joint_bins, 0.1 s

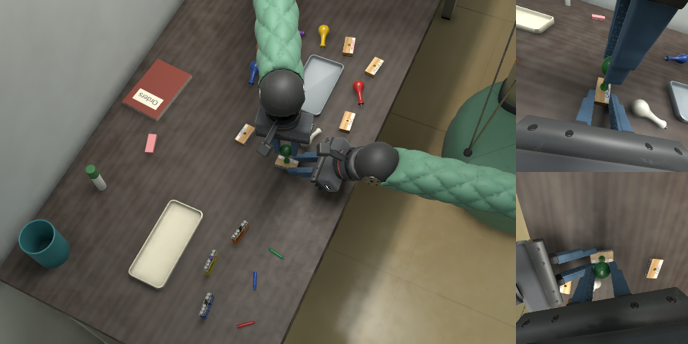R joints -27 103 25 109 100 -84 -164, 640 -604 856, 0 0 -100, 14 -99 0, 27. L joints 85 -12 -95 77 -93 28 -2, 641 -580 799, 0 -84 -55, -100 0 0, 24. Torso joints 462. Camera 1245 -333 2022, -40 -23 -88, -37 93 -8

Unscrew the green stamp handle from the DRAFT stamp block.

128 128 128 128 128 128 128 56 128 128 128 128 128 128 128 3 128
